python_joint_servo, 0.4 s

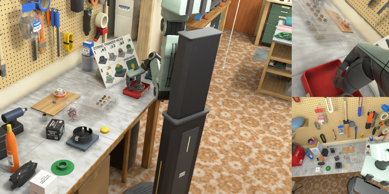R joints 28 -3 111 43 -102 -77, 441 -35 43, 3 7 -100, 49 87 8, 2, tips 20 40 148, 22 68 150, 8 54 76, -13 52 67. Torso joints 840. Base. Camera -1136 1157 1128, 66 -56 -50, -60 -80 10
arm.servo_j([0.495, -0.056, 1.931, 0.743, -1.787, -1.346])
arm.gripper.move(0.002)
arm.move_thumb(0.020, 0.040, 0.148)
arm.move_index(0.022, 0.068, 0.150)
arm.move_middle(0.008, 0.054, 0.076)
arm.move_ring(-0.013, 0.052, 0.067)
torso.move(0.840)
base.move(0.000, 0.000, 0.000)

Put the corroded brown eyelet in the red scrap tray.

arm.servo_j([0.494, -0.064, 1.893, 0.736, -1.751, -1.378])
arm.gripper.move(0.000)
arm.move_thumb(0.022, 0.058, 0.143)
arm.move_index(0.025, 0.051, 0.143)
